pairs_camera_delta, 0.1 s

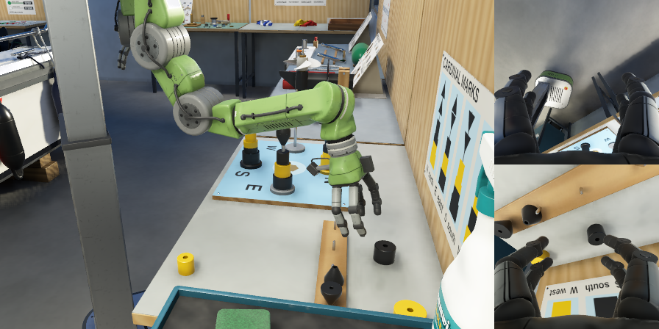R 239 115 941, 29 93 21, 54 -34 77, 79, tips 19 -48 147, 18 47 147, -18 47 147, -18 -47 147. L -431 -405 1798, 2 92 40, 81 -25 53, 126, tips 18 74 147, 18 -74 147, -18 -74 147, -18 74 147. Base. Camera 598, -1 -92 -40

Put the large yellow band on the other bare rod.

R: position x=+7 y=+16 z=-25 rotation rx=-0.5 ry=+3.1 rz=+0.7 grip=+1 thumb thumb_x=+0 thumb_y=+0 thumb_z=+0 index index_x=+0 index_y=+0 index_z=+0 middle middle_x=+0 middle_y=+0 middle_z=+0 ring ring_x=+0 ring_y=+0 ring_z=+0 | L: position x=+1 y=+0 z=+1 rotation rx=-0.1 ry=+0.0 rz=+0.1 | base forward=+0 left=+0 turn_left=+0.0
